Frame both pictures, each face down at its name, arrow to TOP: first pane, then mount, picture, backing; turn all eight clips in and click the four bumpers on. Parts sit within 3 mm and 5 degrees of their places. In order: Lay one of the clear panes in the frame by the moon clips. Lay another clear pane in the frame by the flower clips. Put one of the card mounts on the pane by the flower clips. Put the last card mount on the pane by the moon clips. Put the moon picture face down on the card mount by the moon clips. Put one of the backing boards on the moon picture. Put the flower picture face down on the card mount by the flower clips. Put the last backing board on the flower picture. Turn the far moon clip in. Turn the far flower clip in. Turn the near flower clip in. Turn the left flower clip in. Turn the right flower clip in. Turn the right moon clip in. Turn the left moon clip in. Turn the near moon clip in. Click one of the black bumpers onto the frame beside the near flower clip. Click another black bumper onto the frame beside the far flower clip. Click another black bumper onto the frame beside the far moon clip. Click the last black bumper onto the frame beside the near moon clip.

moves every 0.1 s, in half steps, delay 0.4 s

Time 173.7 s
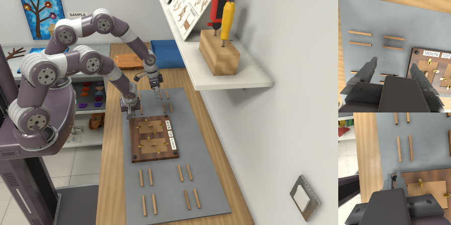C538 R453716507490591539597500525013e428610452 L489705534518598502515500401094e431599519

hold
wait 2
R504508494
R508518490
R506514492
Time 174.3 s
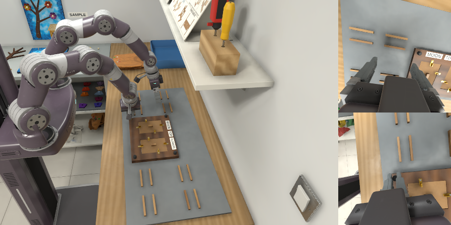C538 R453716507490591539597500525013e428610452 L489706534517599503517500402094e432599519

R502504496
R498502498500498500500
R498506498
R498508498
R498508498
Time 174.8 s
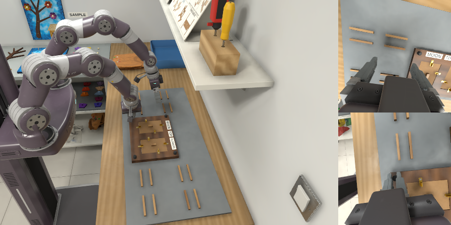C538 R455719506490591539597500525013e430612452 L489706534517599503517500401094e432599519

R498504500
hold
hold
R498500498500500500511
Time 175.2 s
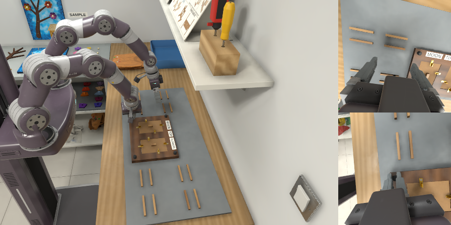C538 R455720506489591539597500526013e430614452 L489706534517599503517500401094e432599519

hold
hold
hold
hold
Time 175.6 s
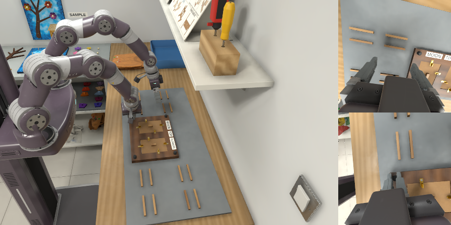C538 R455721506490591539597500526016e430614452 L489705534517599503517500401094e432599519

hold
R500492498
R500484498500502500500
R498478498
R498478498
R498482498
hold
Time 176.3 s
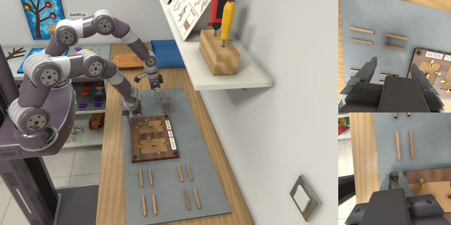C538 R455720506490591539597500525024e430613452 L489706534517599503517500401094e432599519

hold
hold
R498498498500500500476
hold
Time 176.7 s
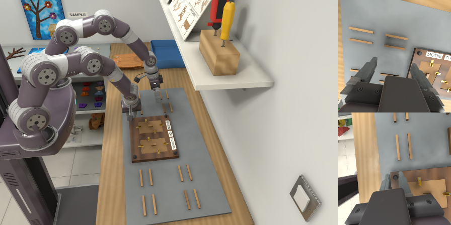C538 R455716506490591539597500525024e429610451 L489705534517599503517500401094e432599519

hold
hold
hold
hold
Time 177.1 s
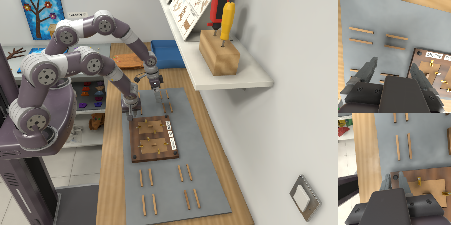C538 R455716506490591539597500525000e429610451 L489706534517599503517500401094e432599519

R498502500
R496506506
R496510508
R498510504
R498512500
R496518500
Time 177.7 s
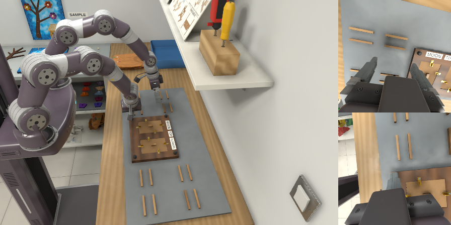C538 R455717506490592539597500525000e429610451 L489705534517599503517500401094e432599519

R496522500
R496526502
R496528502
hold
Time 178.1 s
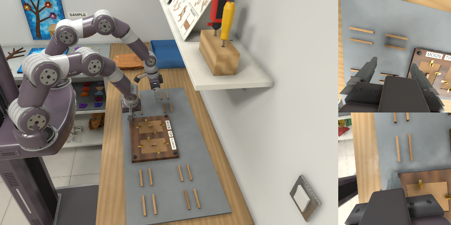C538 R454718507490591539597500525000e430612452 L489705534517599503517500401094e432599519

R498522502
R498512500
R498502498
R498492498
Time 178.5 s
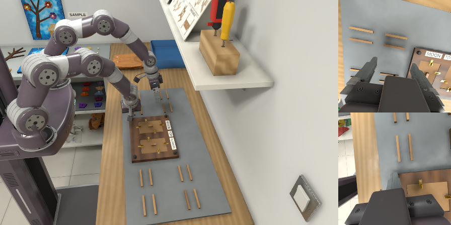C538 R454718507490591539597500525000e430613453 L489705534517598503517500401094e432600519

R498488498502500500526
hold
hold
hold
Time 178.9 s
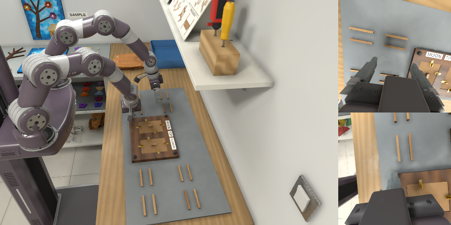C538 R454718507490592539597501525000e429612452 L489706535517599502517500401094e432600519

R500498498
hold
R498504496
R498512494
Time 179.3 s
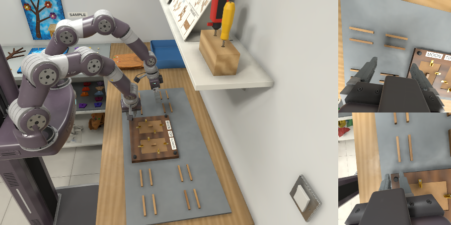C538 R454717507490591540597500525026e429611452 L489705534517599503517500401094e432599519

R500518492
R500520496
R500514498
hold
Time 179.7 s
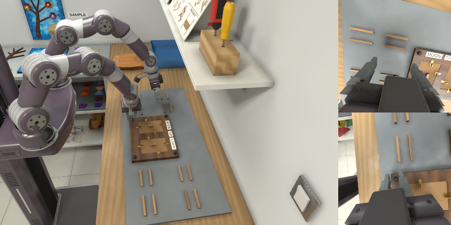C538 R454718507490591540597500525026e429611452 L489705534517599503517500401094e432599519

R498500498
hold
R498498498500500500474
hold
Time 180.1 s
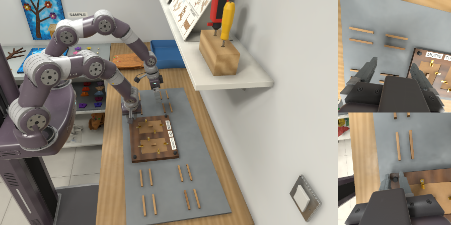C538 R454721506490591540597500525026e430614452 L489705534517599503517500401094e432599519

hold
hold
hold
hold
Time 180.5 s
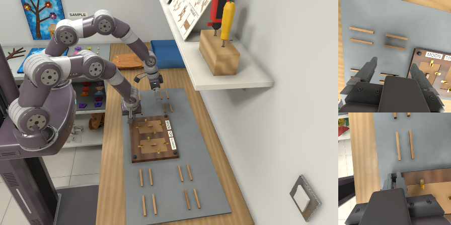C538 R454722506490591539597500525014e430614452 L489705534517599503517500401094e432599519

hold
R498494500
hold
hold
R498494500
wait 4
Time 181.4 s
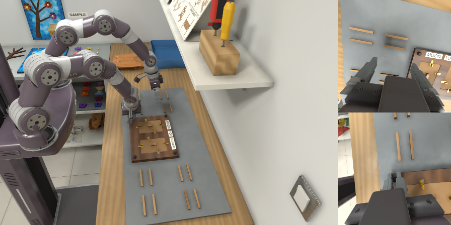C538 R454721507490591539597500525014e430614452 L489706534517599503517500401094e432599519

hold
R500500498
R500502498500500500513
hold
R498498496
hold
R498496496
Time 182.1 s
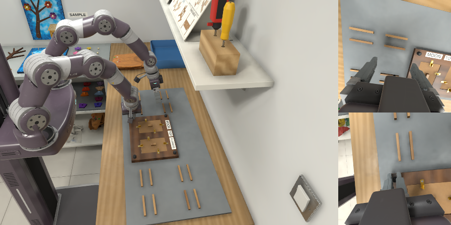C538 R454721507489591539597500525013e430614452 L489705534517599503517500401094e432599519

R500476490500504500500
R505454480498510500540
R514446453494524500540 L498498498
R523450427490538502540
R526452413488546503531
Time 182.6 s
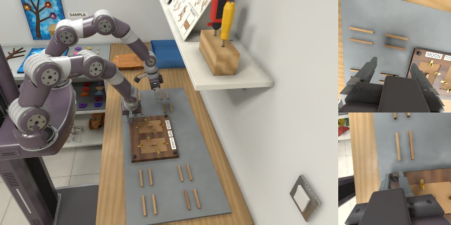C538 R454721506490591539597501525026e430613452 L489706534517599503517500401094e432599519

R528454409488548503500
R528458405488548505500
R528460405486548507500
R528464405486548507500
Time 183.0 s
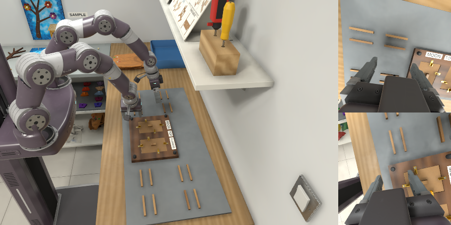C538 R457712498495593537600502508072e428604446 L489706534517599502517500401094e432600519

R528466405486548507500
R528470403488548507500
R528474403488548507500
R526476405488548507500
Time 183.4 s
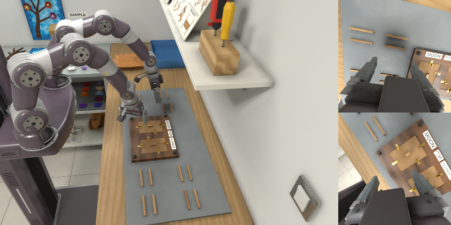C538 R465702476505596528595504470094e427590435 L489706534517599503517500401094e432600519

R526480405486548507500
R526484403488550508500
R524486403488550508500
R524488403488548508500
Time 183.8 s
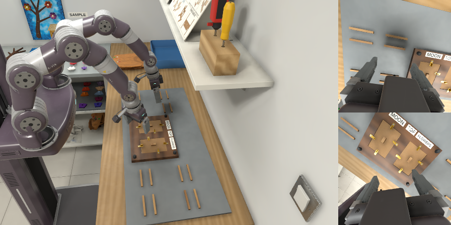C538 R471696457508598519579505439094e427584427 L489706534517599503517500401094e432600519

R524492405488548510500
R522496407490548510500
R522500413490546508500
R513514435492532506500
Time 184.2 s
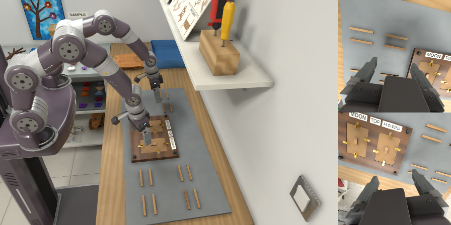C538 R476693440507599510556504417094e429582422 L489706534517599503517500401094e432600519

R506526462496518504500
R503520484
R500508496498504500500
hold
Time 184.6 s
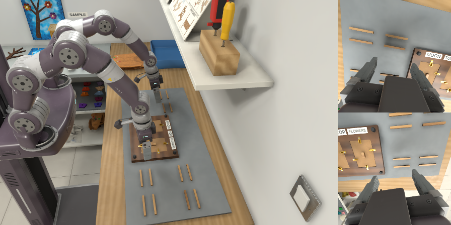C538 R482692419501600501522501402094e434584414 L489706534517599503517500401094e432600519

hold
R498498498
hold
hold
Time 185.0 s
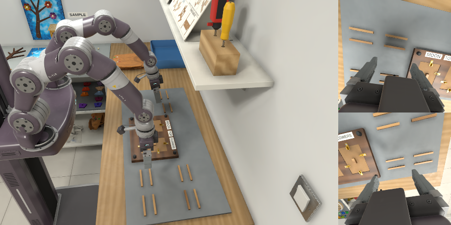C538 R483696416500600500516500401094e436586413 L489706534517599503517500401094e432600519

hold
hold
hold
hold
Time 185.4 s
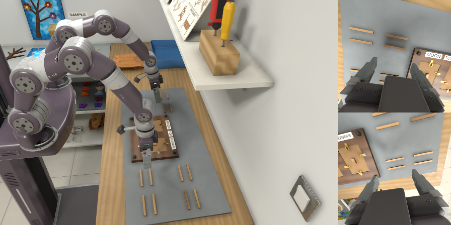C538 R482696416500600500516500401094e436586413 L489706534517599503517500401094e432600519

hold
hold
hold
hold
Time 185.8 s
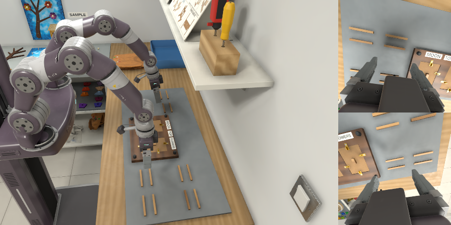C538 R482696416500600500516500401094e436586413 L489706534517599503517500401094e432600519

hold
hold
hold
hold
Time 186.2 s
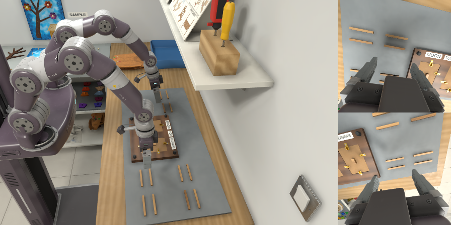C538 R482696416500600500516500401094e436586413 L489706534517599503517500401094e432600519

done
